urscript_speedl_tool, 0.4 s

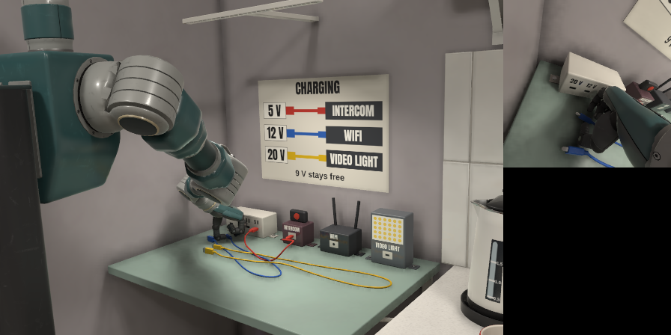R -84 456 1423, 1 99 14, 90 -7 43, 13, tips 17 27 106, 17 67 108, 7 44 74, -10 41 66, -22 39 60. Base. Camera 455, -1 17 99, 100 5 0

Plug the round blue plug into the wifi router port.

speedl(in_tool([0.000, 0.001, 0.005, 0.00, 0.00, 0.00]), a=5)
rq_move(221)
set_thumb([0.000, 0.000, 0.000])
set_index([0.000, 0.000, 0.000])
set_middle([0.000, 0.000, 0.000])
set_ring([0.000, 0.000, 0.000])
set_little([0.000, 0.000, 0.000])
set_base([0.000, 0.000, 0.000])
